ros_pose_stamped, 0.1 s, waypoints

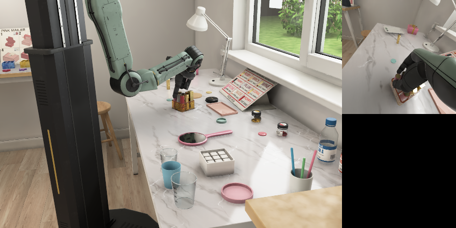R 149 455 77, -35 -9 -93, -25 97 0, 13, tips 19 34 148, 21 79 150, 8 53 82, -14 49 74. Base. Camera 793 -1015 553, -39 85 -34, 91 41 -3
pose: {position: {x: 0.1495, y: 0.4554, z: 0.0771}, orientation: {x: 0.123, y: -0.975, z: 0.021, w: 0.183}}
gripper: {position: 0.0126}
thumb: {thumb_x: 0.0194, thumb_y: 0.0341, thumb_z: 0.1485}
index: {index_x: 0.0206, index_y: 0.0788, index_z: 0.1502}
middle: {middle_x: 0.0081, middle_y: 0.0528, middle_z: 0.0821}
ring: {ring_x: -0.0137, ring_y: 0.0491, ring_z: 0.0743}
base: {forward: 0.0000, left: 0.0000, turn_left: 0.000}

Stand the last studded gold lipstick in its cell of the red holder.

pose: {position: {x: 0.1495, y: 0.4555, z: 0.0829}, orientation: {x: 0.125, y: -0.975, z: 0.020, w: 0.180}}
gripper: {position: 0.0111}
thumb: {thumb_x: 0.0195, thumb_y: 0.0338, thumb_z: 0.1482}
index: {index_x: 0.0201, index_y: 0.0778, index_z: 0.1499}
middle: {middle_x: 0.0081, middle_y: 0.0514, middle_z: 0.0861}
ring: {ring_x: -0.0137, ring_y: 0.0485, ring_z: 0.0779}
base: {forward: 0.0002, left: 0.0000, turn_left: 0.001}
